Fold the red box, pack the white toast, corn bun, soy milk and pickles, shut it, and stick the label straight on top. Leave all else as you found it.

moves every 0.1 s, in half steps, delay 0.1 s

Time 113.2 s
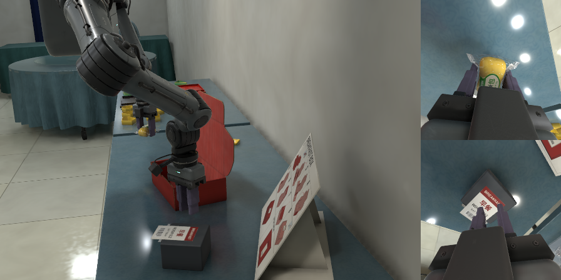C518 R479641542501600501572500430026e449534483 L427647742500600500415500552050e402508764

L543492423500466500500
L543492423500466500500
L543494423500464500500
L543494423500464500500e548538494
L542494422499466502500e556540490
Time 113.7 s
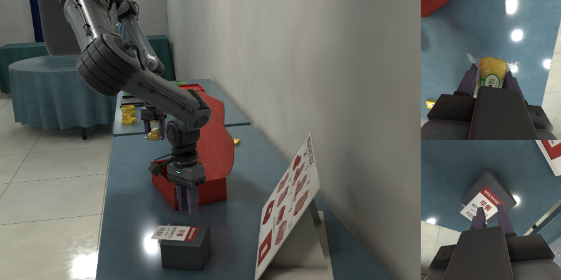C518 R479641542501600501572500430026e449534483 L440645718500600500401500517050e413519763

L543494423500466500500e559544485
L546496420500466500500e566550478
L548498416500468500500
L552500414500472500500
L555504414500476500500
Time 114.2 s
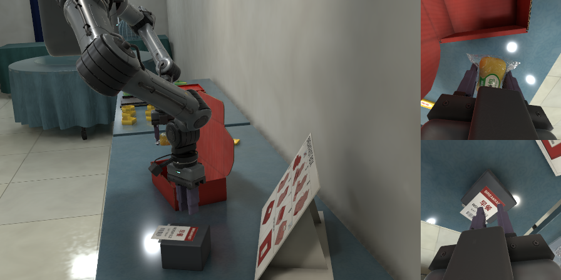C518 R479641542501600501572500430026e449534483 L453644695500600500401500487050e431533756

L554506415499478502500
L552506417500480500500
L555506417500480500500e575544433
L550506420500482500500e570536434
L531504451500488500500
